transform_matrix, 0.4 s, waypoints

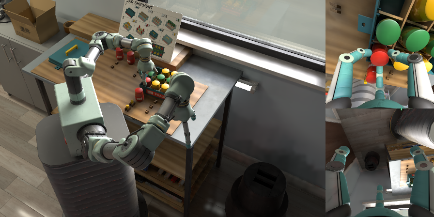R 377 -318 1274, 0 0 -100, 0 100 0, 142, tips 0 -82 147, 71 41 147, -71 41 147. L 423 343 972, 0 0 -100, 100 -3 0, 42, tips 0 29 146, 26 -15 146, -25 -15 146. Base. Camera 37 -1173 2340, 21 66 -72, 95 -32 -2
right matrix: -1.000 0.001 0.000 0.377 0.001 1.000 0.002 -0.318 0.000 0.002 -1.000 1.274; gripper: 0.142; thumb: 0.000 -0.082 0.147; index: 0.071 0.041 0.147; middle: -0.071 0.041 0.147
left matrix: 0.029 1.000 0.004 0.423 1.000 -0.029 0.000 0.343 0.000 0.004 -1.000 0.972; gripper: 0.042; thumb: 0.000 0.029 0.146; index: 0.026 -0.015 0.146; middle: -0.025 -0.015 0.146
base: 0.000 0.000 0.000

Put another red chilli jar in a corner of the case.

right matrix: -1.000 0.001 0.001 0.377 0.001 1.000 0.002 -0.318 -0.001 0.002 -1.000 1.274
left matrix: 0.100 0.995 0.003 0.411 0.995 -0.100 -0.001 0.331 -0.001 0.003 -1.000 1.004; gripper: 0.068; thumb: 0.000 0.042 0.146; index: 0.036 -0.021 0.146; middle: -0.037 -0.021 0.146
